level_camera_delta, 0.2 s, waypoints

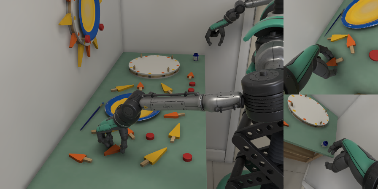R 385 501 1553, 0 100 0, -92 0 38, 34, tips 15 22 124, 24 72 126, 7 71 125, -10 40 66, -21 39 60. L -99 582 769, 0 100 -1, 77 -1 -64, 43, tips 15 -18 124, 23 -75 126, 6 -76 125, -10 -40 66, -22 -39 60. Base. Camera 603, -1 46 89, 100 3 0

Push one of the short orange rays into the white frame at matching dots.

R500500500500500500499t500500500i499500499m500500500r500500499l500500500 L500501500500500500499t500500500i500501500m500500499r500500500l500500500 B500500500
